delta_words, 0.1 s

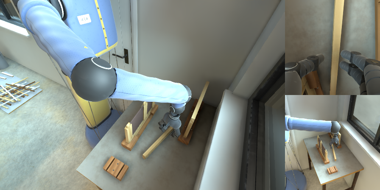R 180 856 497, -3 100 3, -71 -5 70, 38, tips 0 -31 176, 15 30 178, -15 29 178. Base. Camera 929, 1 72 69, 100 -2 0

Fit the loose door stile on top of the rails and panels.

R left 16 down 13 near 6 tipaway 0 close 7t500502500i500498500m500498500 B500500500
